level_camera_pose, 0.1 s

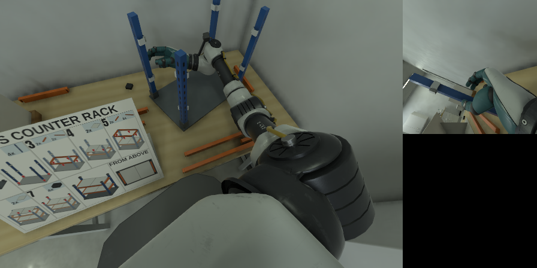R -144 409 517, -69 -24 -69, -72 6 69, 34, tips 15 23 124, 23 71 125, 6 71 125, -10 40 66, -21 39 59. Base. Head -38 57. Camera 592, 6 89 46, 100 -7 0
R464602379431476431428506569034t500500500i500500500m500500500r500500500l500500500 B500500500 E500500

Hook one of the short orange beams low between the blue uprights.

R463598381431486429428518567027t500504500i500496500m501496500 E500499
